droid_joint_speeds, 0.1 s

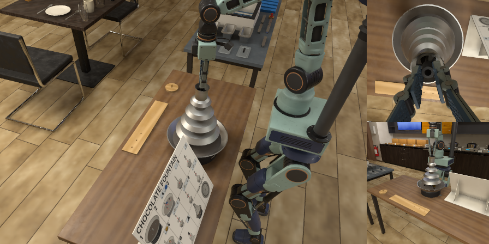R joints 33 5 55 112 -4 66 0, 391 124 1111, -1 0 -100, -39 92 0, 19. Torso joints 374. Base. Camera 166 1033 1777, 22 -69 -69, -94 -34 4

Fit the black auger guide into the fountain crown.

[-0.01, 0.02, 0.00, 0.02, -0.02, -0.03, 0.02, 0.90, 0.000, 0.000, 0.000, 0.00]
